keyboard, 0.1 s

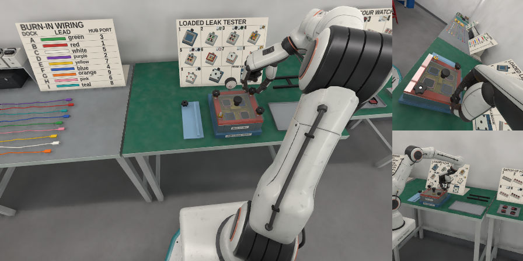R 238 553 617, -1 100 -1, -99 -1 17, 11, tips 21 43 176, 22 90 178, 9 61 101, -14 57 90, -30 56 81. Base. Head -6 54. Camera 673, 0 81 59, 100 0 0

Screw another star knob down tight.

> e4 x11 thumb 0 2 0 index 0 -1 -1 middle 0 0 -1 ring 0 0 -1
